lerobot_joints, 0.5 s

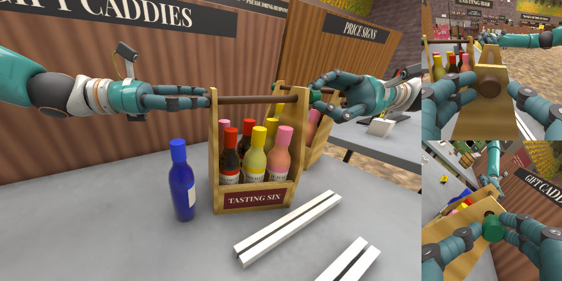R joints 28 62 -15 75 154 -83 -51, 452 -299 247, 10 99 0, 64 -6 77, 20, tips 0 -19 145, 12 16 146, -12 20 146. L joints 93 47 -109 86 -140 -50 -45, 470 -51 247, -9 -99 -4, -100 9 2, 35, tips 0 27 145, 12 -26 147, -12 -25 147. Torso joints 485. Base. Head -11 26. Camera 198 -18 293, 88 -18 -43, -20 -98 0
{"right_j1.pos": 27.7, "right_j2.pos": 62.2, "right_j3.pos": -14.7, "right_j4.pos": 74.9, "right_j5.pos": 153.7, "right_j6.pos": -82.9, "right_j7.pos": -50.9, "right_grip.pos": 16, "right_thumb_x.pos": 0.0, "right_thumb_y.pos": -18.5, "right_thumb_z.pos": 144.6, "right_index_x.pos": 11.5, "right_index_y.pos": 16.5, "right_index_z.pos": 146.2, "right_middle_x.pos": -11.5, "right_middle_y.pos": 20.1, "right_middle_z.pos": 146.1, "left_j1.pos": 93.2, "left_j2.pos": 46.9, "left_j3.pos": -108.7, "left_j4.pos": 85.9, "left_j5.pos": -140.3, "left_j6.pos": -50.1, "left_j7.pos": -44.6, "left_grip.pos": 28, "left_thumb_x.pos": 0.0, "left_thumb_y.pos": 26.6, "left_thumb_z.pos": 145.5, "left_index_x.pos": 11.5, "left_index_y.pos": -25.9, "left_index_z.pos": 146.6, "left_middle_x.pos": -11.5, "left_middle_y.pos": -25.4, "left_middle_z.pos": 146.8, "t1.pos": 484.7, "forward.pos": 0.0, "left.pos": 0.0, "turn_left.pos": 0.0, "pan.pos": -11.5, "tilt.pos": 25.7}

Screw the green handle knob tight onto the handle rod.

{"right_j1.pos": 27.7, "right_j2.pos": 62.2, "right_j3.pos": -14.7, "right_j4.pos": 74.9, "right_j5.pos": 153.7, "right_j6.pos": -82.9, "right_j7.pos": -50.9, "right_grip.pos": 4, "right_thumb_x.pos": 0.0, "right_thumb_y.pos": 2.1, "right_thumb_z.pos": 135.7, "right_index_x.pos": 11.5, "right_index_y.pos": 2.2, "right_index_z.pos": 140.8, "right_middle_x.pos": -11.5, "right_middle_y.pos": 0.4, "right_middle_z.pos": 138.3, "left_j1.pos": 91.7, "left_j2.pos": 46.0, "left_j3.pos": -107.6, "left_j4.pos": 84.7, "left_j5.pos": -140.0, "left_j6.pos": -50.9, "left_j7.pos": -46.4, "left_grip.pos": 3, "left_thumb_x.pos": 0.0, "left_thumb_y.pos": 3.5, "left_thumb_z.pos": 137.7, "left_index_x.pos": 11.5, "left_index_y.pos": -7.3, "left_index_z.pos": 141.7, "left_middle_x.pos": -11.5, "left_middle_y.pos": -5.0, "left_middle_z.pos": 141.1, "t1.pos": 484.7, "forward.pos": 0.0, "left.pos": 0.1, "turn_left.pos": 0.0, "pan.pos": -11.5, "tilt.pos": 25.7}
